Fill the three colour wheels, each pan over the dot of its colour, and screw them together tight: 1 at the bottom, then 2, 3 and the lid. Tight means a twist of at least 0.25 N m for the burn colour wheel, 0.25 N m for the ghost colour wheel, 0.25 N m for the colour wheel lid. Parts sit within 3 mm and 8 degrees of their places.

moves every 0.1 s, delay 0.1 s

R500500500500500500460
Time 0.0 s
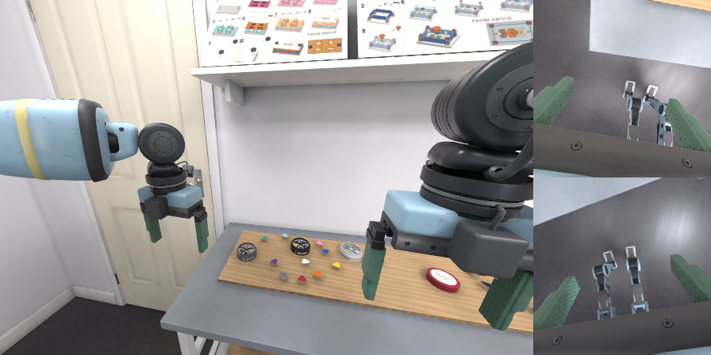C518 R552551286500600501597500474110e615514246 L457564330500600501597501474110e398507281 E515517

R503505500500504500460 L497503495
R508512500500511500460 L493508486
R516525499500523500460 L488514475
R524538498500535500462 L482520463
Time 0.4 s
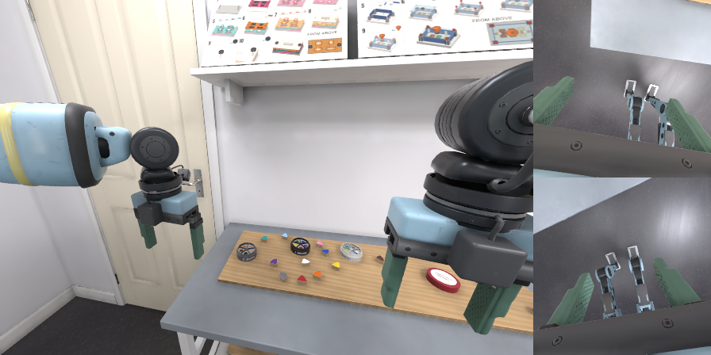C518 R554555286500600501593500463066e617515245 L455567326500600501597501474110e395508280 E515517

R530547498500542500500e523515483 L478524456499500500500
R532550498500545500500e522516482 L477525455
R532549498500545500500e521520484 L481522462
R531548499499544500500e519520485 L486516472
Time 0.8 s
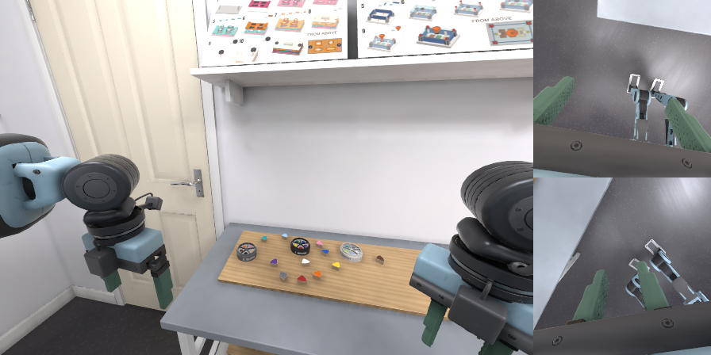C518 R567576286500600500552500415035e626521238 L447577308500600501597500474110e381516271 E515517

R526540499500537500500e513514488 L492509484
R518528499500526500500e510512491
R510514500500514500500e505508496
R504506500e501502499 L500500500
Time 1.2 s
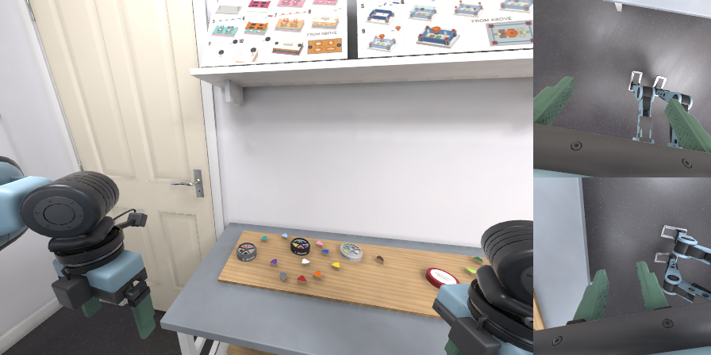C518 R577591285499600500507500400035e632528233 L444580302500600500597500474110e375522267 E515517

Re500500500
hold
hold
R500500500 E491505
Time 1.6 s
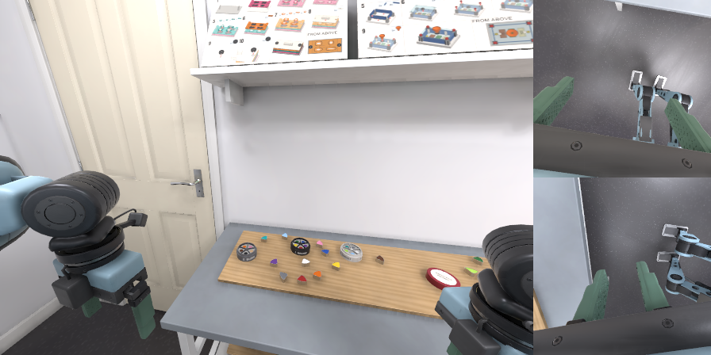C518 R577591286500600500505500400035e633529233 L444580302500600500597500474110e375522267 E515517

E469519
E436539
E403559
E376575
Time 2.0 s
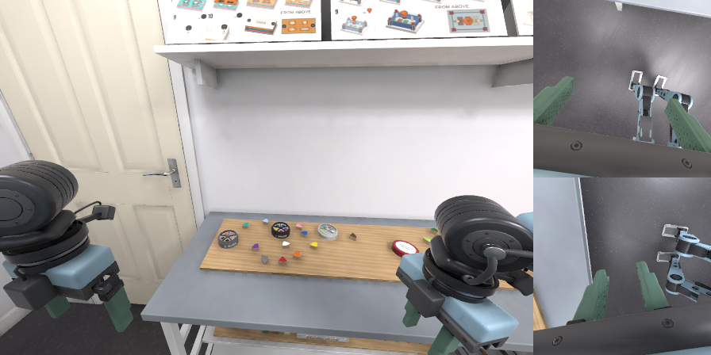C523 R566589296500600500521500402035e630527253 L432578291500600500599500490110e370519246 E506523

E361584
E359585
E370578
E394564
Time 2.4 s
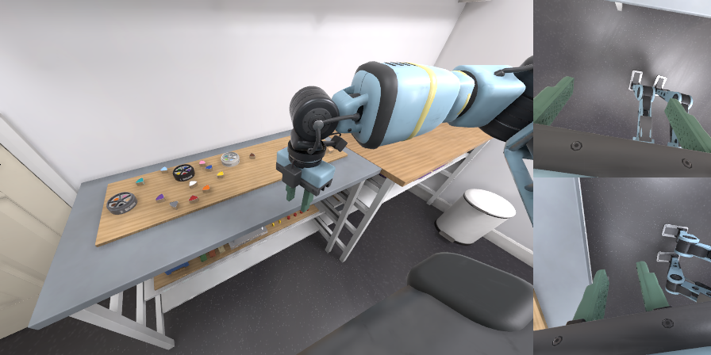C544 R517581320500600500572500430035e594519320 L408569242500600500588500547110e382511170 E473543

E428543
hold
hold
hold
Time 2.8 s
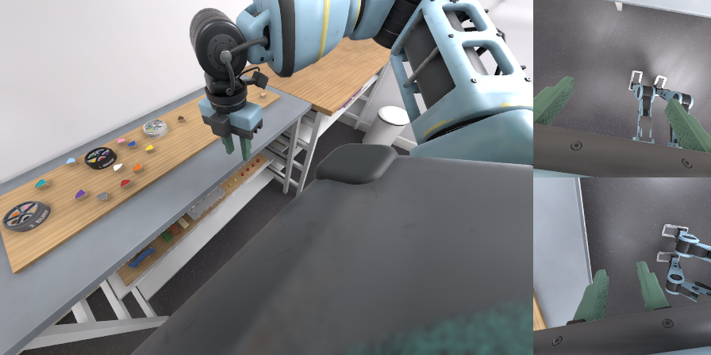C554 R488577322500600500589500455035e562515344 L408565214500600500570500571110e405507137 E455554

hold
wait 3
B503500503
B513500511
B526500523
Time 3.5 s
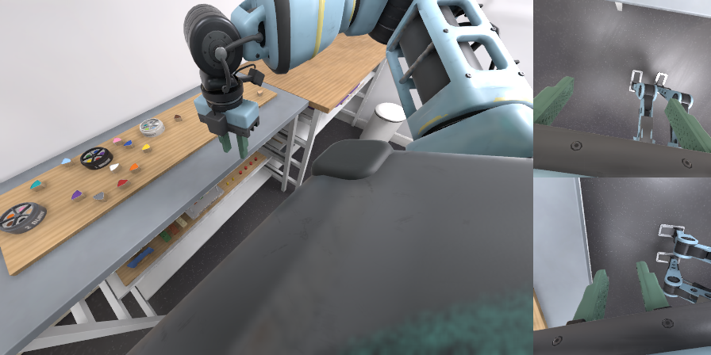C555 R487576322500600500590500456035e560515345 L408565213500600500569500572110e406507136 E454554

B539500535
B550501544
B557501550
B561501554
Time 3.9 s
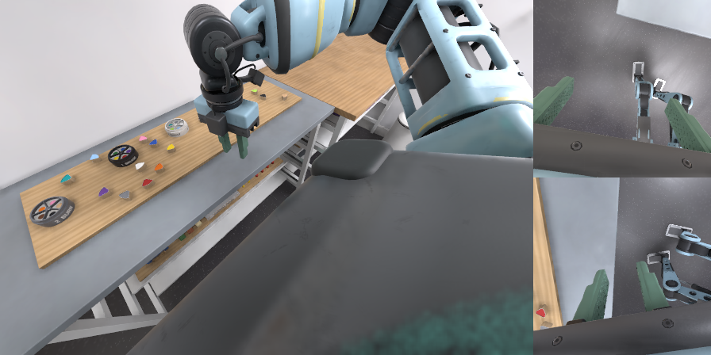C555 R487576322500600500590500456035e560515345 L408565213500600500569500572110e406507136 E454554

B561501555
B559502553
B553502547
B544501539
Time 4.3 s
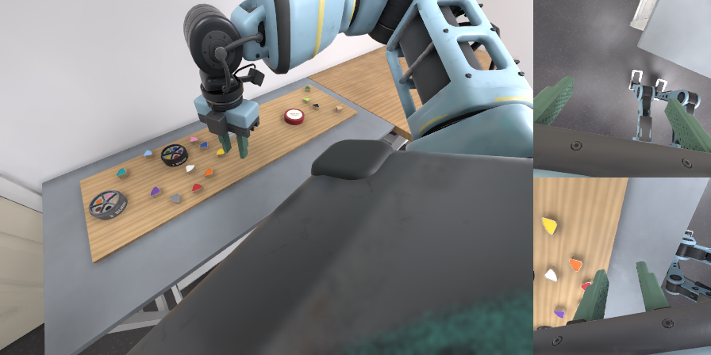C555 R487577322500600499590500456035e560514345 L409565213500600500569500572110e406507135 E454554

B532500529
B519500518
hold
hold
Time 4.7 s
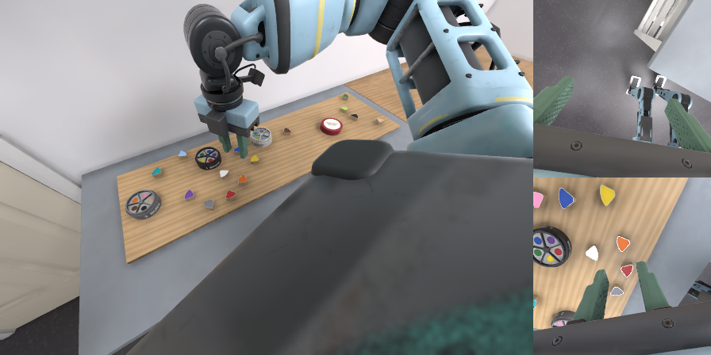C555 R488577322500600499590499456035e561514344 L409565213500600500569500572110e406507135 E454554

hold
hold
hold
hold
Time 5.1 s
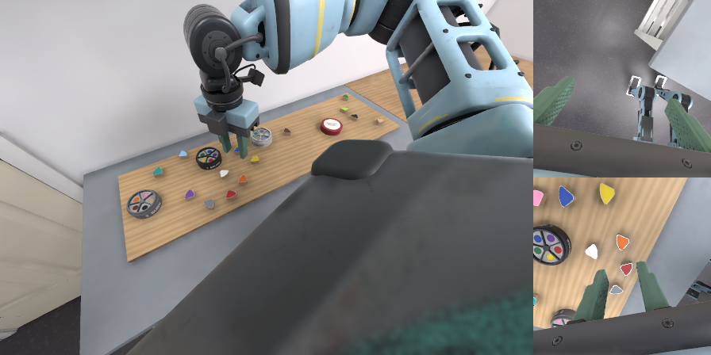C555 R487576322500600500590500456035e560515345 L408565213500600500569500572110e406507136 E454554

hold
R502520499
R503540499
R504548499
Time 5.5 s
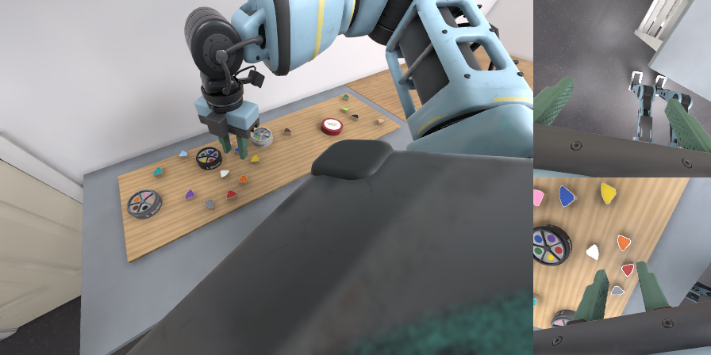C555 R487580322500600500590500456035e560516346 L408565213500600500569500572110e406507136 E454554

R503544498501501500500e495516504
R502528498
hold
hold
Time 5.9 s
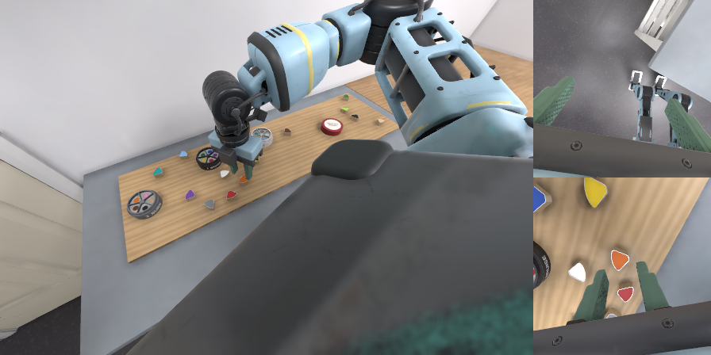C555 R489597321500600500590500455035e558523347 L408565213500600500569500572110e406507136 E454554

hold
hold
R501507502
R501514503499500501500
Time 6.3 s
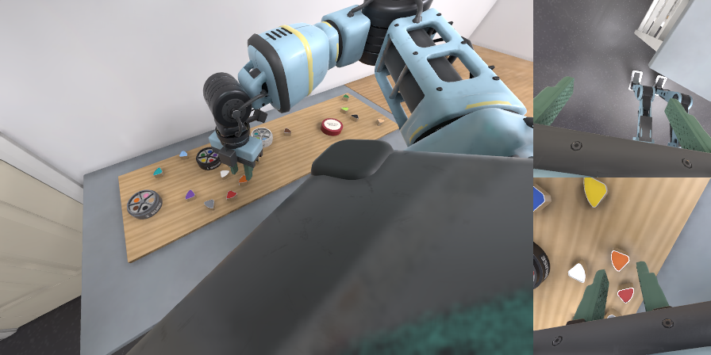C555 R489598321500600500590500455035e558523347 L408566213500600500569500572110e406507136 E454554

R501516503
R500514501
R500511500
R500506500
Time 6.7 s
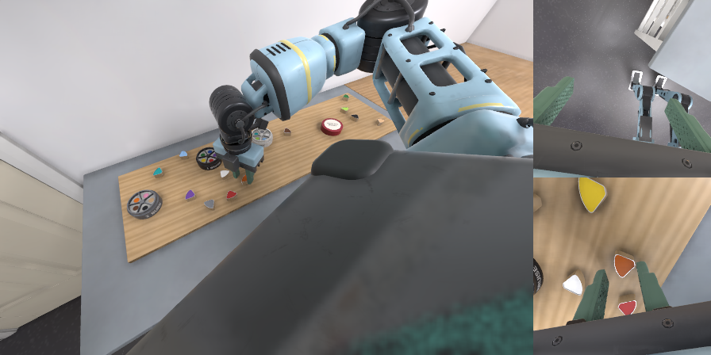C555 R489604322499600499590500455035e558527348 L408566213500600500569500572110e406507136 E454554

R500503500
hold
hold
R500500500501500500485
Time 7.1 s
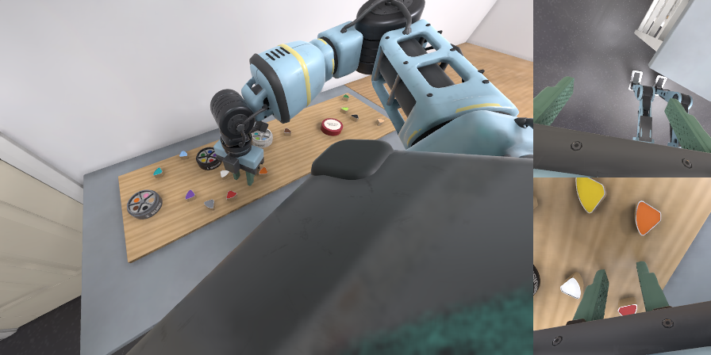C555 R489605322499600499589500455035e558528348 L408566213500600500569500572110e406507136 E454554

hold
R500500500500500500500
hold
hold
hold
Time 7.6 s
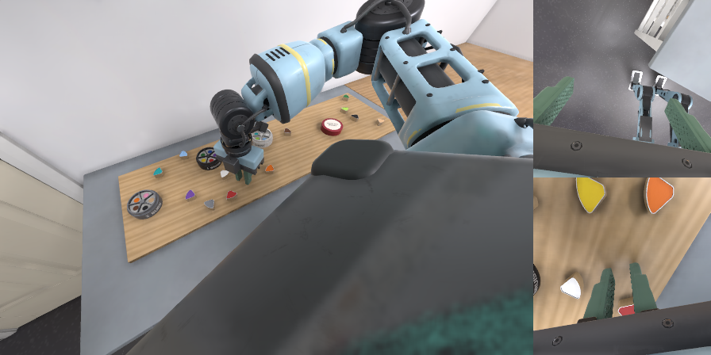C555 R489605322499600500589501455020e558528348 L408566213500600500569500572110e406507136 E454554

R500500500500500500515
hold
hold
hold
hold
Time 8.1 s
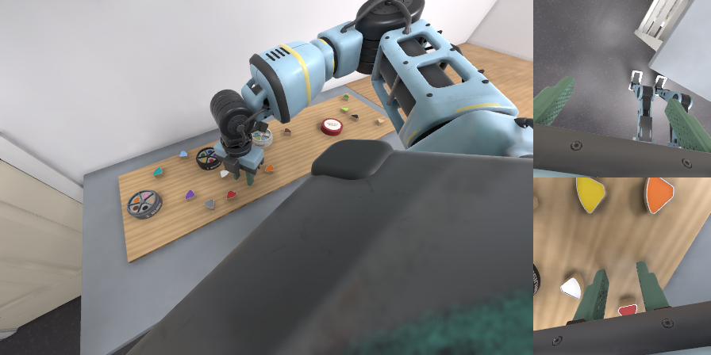C555 R489605322499600500589501455035e558528348 L408566213500600500569500572110e406507136 E454554

hold
R500493500
R500487500
R500483500
R500483500e502489498
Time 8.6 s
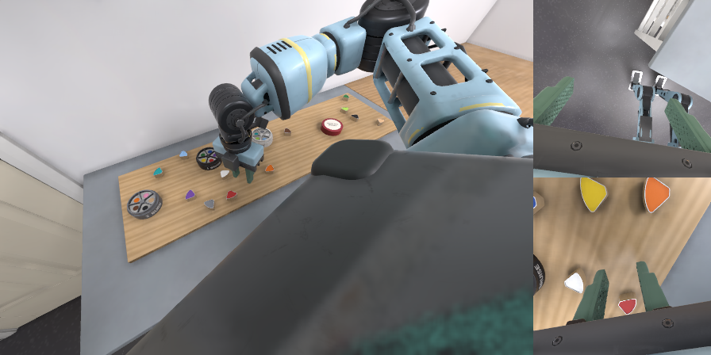C555 R489602322499600500590501455035e559526348 L408566213500600500569500572110e406507136 E454554

R499489500500501499500
R499496500
hold
R500500500
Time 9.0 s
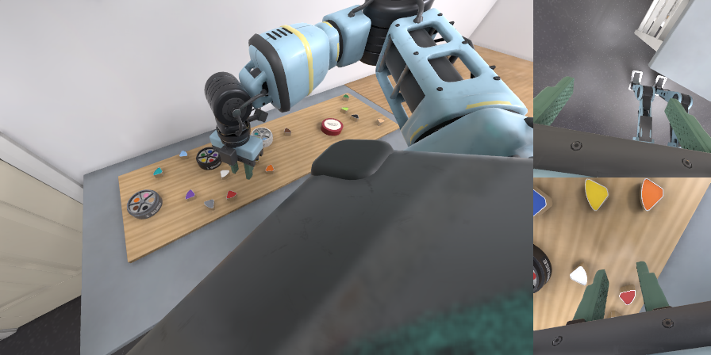C555 R489598322500600500589500455035e559523347 L408565213500600500569500572110e406507136 E454554

hold
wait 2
R500498500
R504497501
R520497509500502500500
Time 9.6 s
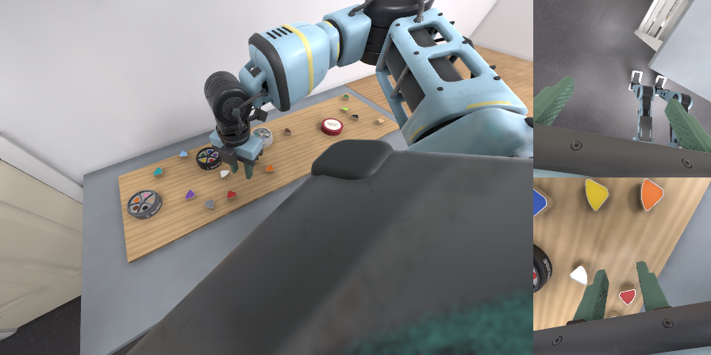C555 R489597322500600500589500455035e559523347 L408565213500600500569500572110e406507136 E454554

R537498518500505500500
R546500521500506500500
R544503520500506500500
R526503512
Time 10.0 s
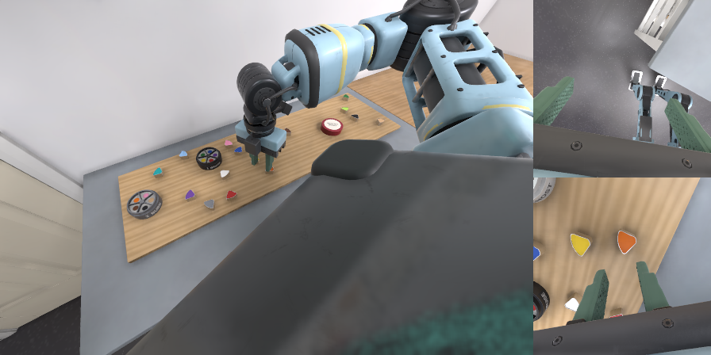C555 R504597329500600500586500449035e575526346 L408565213500600500569500572110e406507136 E454554

R508501504
R500500500
hold
R500501500
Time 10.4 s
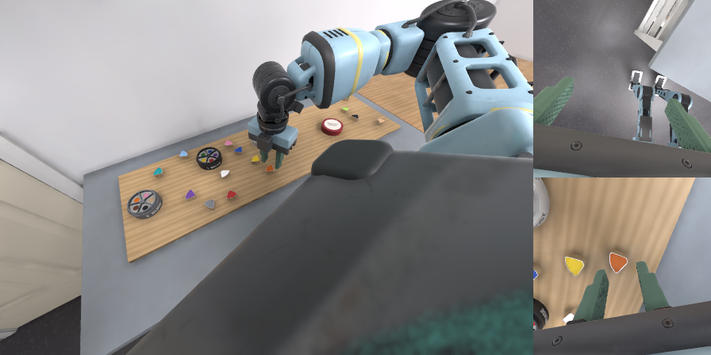C555 R509597331500600500585500447035e584529345 L409565213500600500569500572110e406507136 E454554

R499507502e497499501
R497514503e496501502
R498516502e496504502
R499515501e496503501
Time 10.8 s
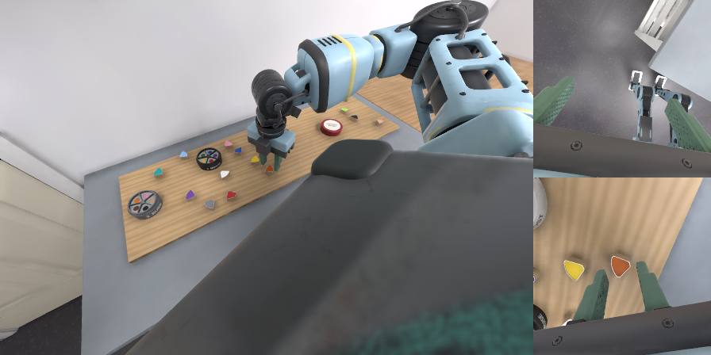C555 R508602332500600500585500447035e582529345 L408566213500600500569500572110e406507136 E454554

R499510501e497502501
R500505500
R500502500
hold
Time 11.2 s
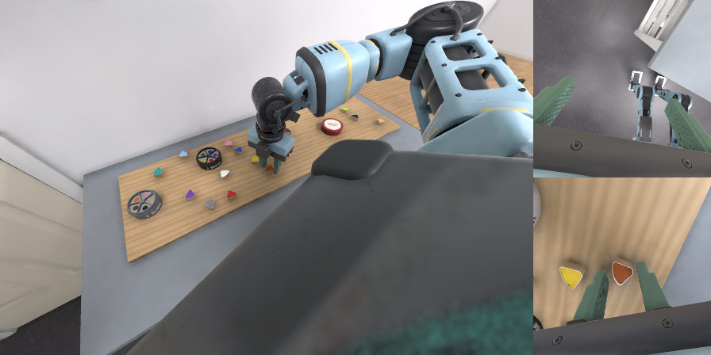C555 R508605332500600500585500447035e581530346 L408565213500600500569500572110e406507136 E454554

hold
R500499500500501500485
R500500500
hold
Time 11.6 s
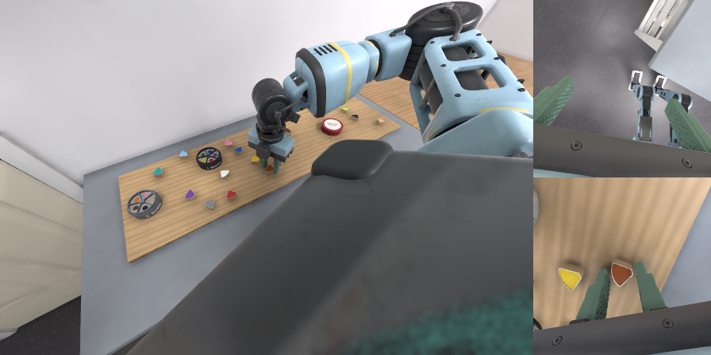C555 R508605332500600500584500446023e581530346 L408565213500600500569500572110e406507136 E454554

hold
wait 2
R500486500
R499470500
R494461498500499500500
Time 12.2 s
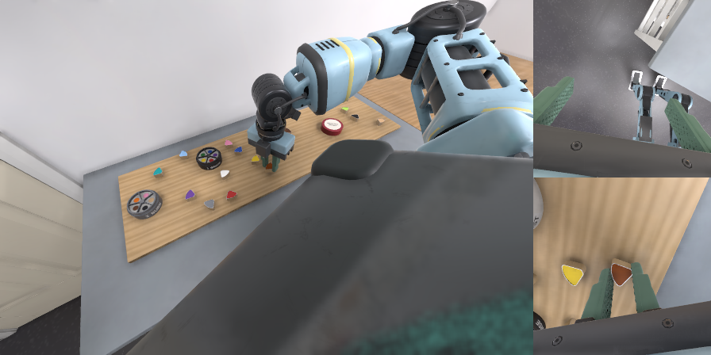C555 R508601332500600500584500446023e582529345 L408565213500600500569500572110e406507136 E454554

R487461496e491483500
R475475492500498500500e474480502
R463491489500497500500e460485505
R452498485500496500500e445488504
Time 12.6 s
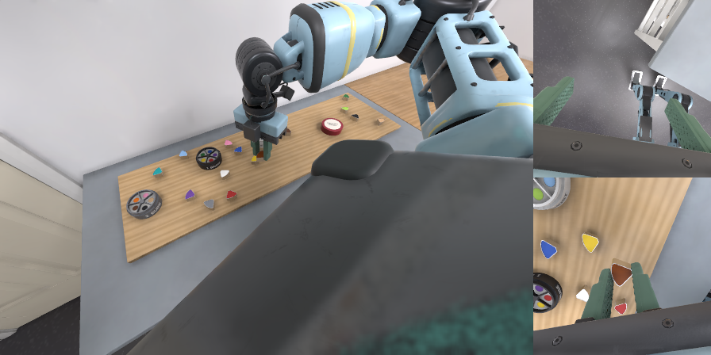C555 R500588330500600500586500448023e577522345 L409565213500600500569500572110e406507136 E454554

R444500482500495500500
R440501481500495500500
R439500481500495501500
R440500481501494501500e439496486
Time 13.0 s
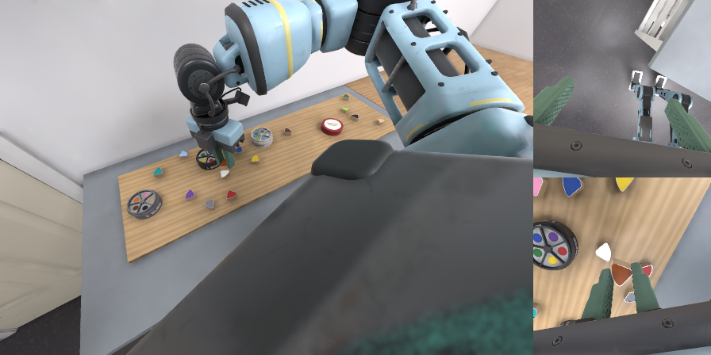C555 R473588321501600500590499456023e544519345 L409565213500600500569500572110e406507136 E454554

R440500481500494501500
R439500481500495501500
R440501481500495501500
R440502481501495501500
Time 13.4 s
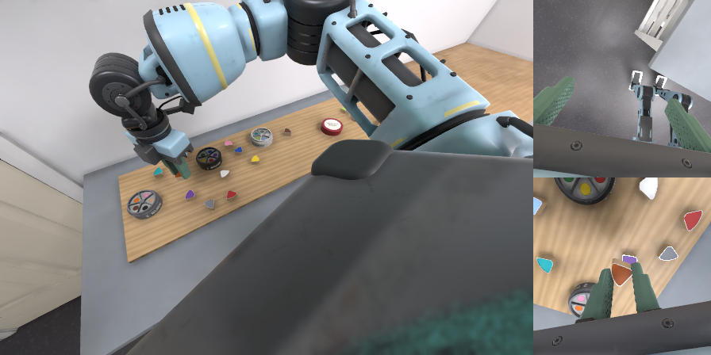C555 R449588313501600500593499462023e524519338 L408565213500600500569500572110e406507136 E454554

R442503482501495501500
R449505484500495501500
R458506488500496501500
R471505493
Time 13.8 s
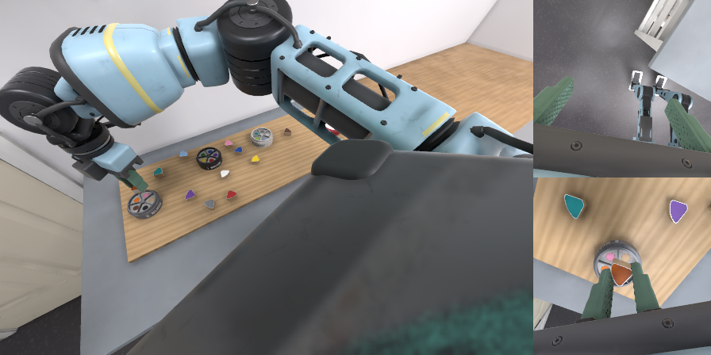C555 R426589305501600499595499469023e502525324 L408566213500600500569500572110e406507136 E454554

R482504496501499501500
R492502500501499501500
hold
hold
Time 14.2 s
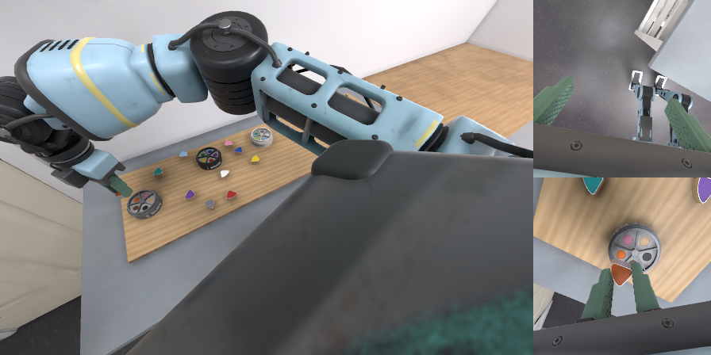C555 R419591303500600500596500471023e495528316 L408565213500600500569500572110e406507136 E454554

hold
R500500500
hold
R500503500
R501509502499501500500
R501513502e499505501
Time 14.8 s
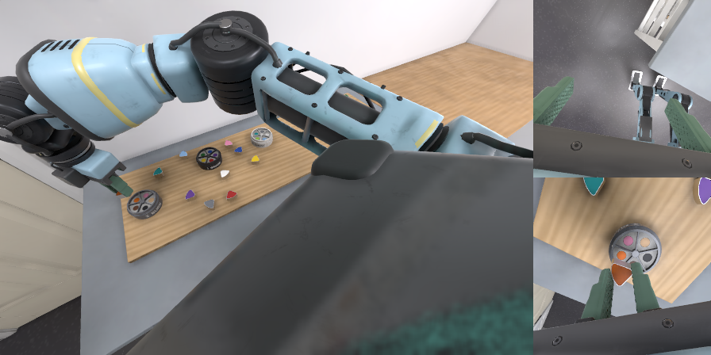C555 R419591303500600500596500471023e495528316 L408565213500600500569500572110e406507136 E454554

R501514502e500504501
R501512500
R500510500500501500500
R500508500
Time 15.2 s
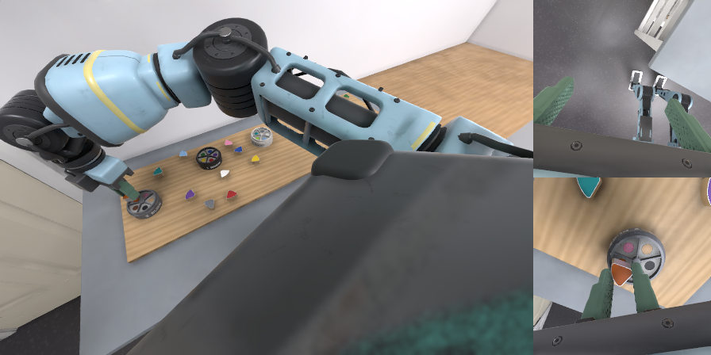C555 R420597304500600499595500470023e495530317 L409565213500600500569500572110e406507136 E454554

R500506500
R500503500
R500501500
hold
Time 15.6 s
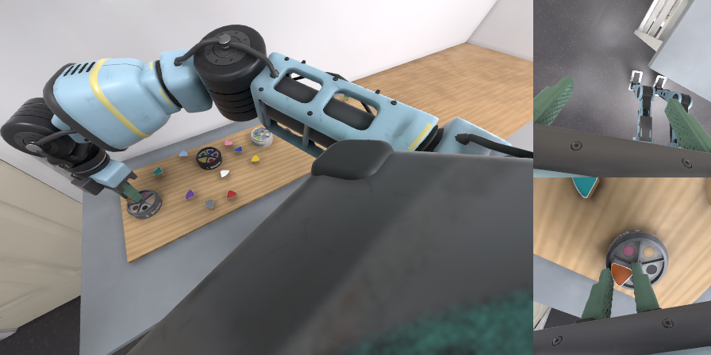C555 R420599304500600499595500469023e495532317 L409565213500600500569500572110e406507136 E454554

hold
R500500500500500500510
R500500500500500500505
hold
hold
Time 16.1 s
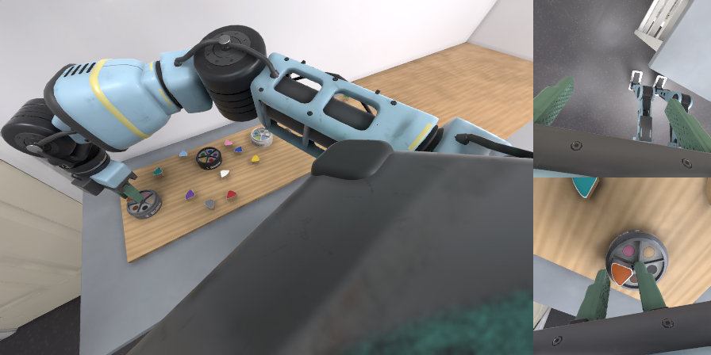C555 R420599304500600499595500469029e495532317 L409565213500600500569500572110e406507136 E454554

hold
hold
R500494500
R500489502500500500507
R502487512500499500500
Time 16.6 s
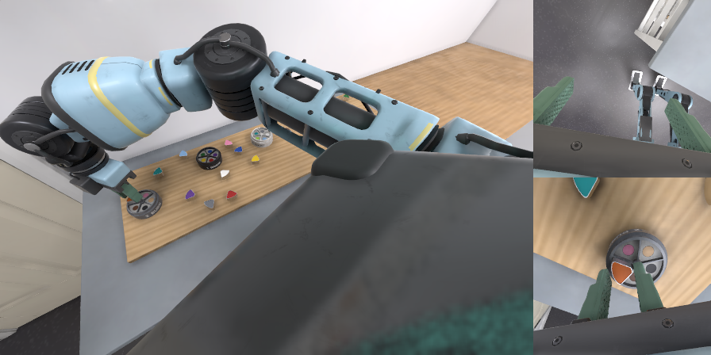C555 R420598304500600499595500469029e495531317 L409565213500600500569500572110e406507136 E454554

R505490525500497500500
R507497541500496500500
R509505550500496500500
R509508544500497500500
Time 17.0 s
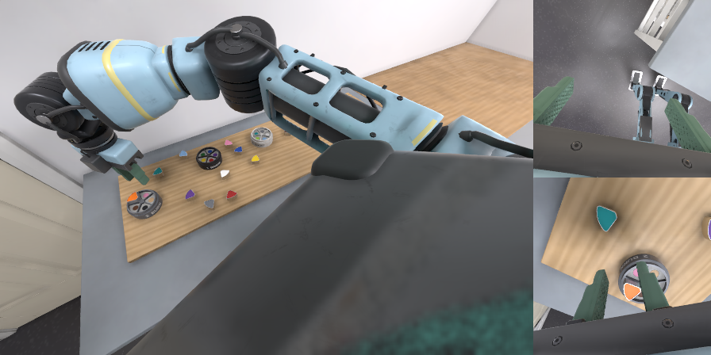C555 R422595317500600499596500473035e498530320 L409565213500600500569500572110e406507136 E454554

R506507532501497500500
R503503517
hold
hold
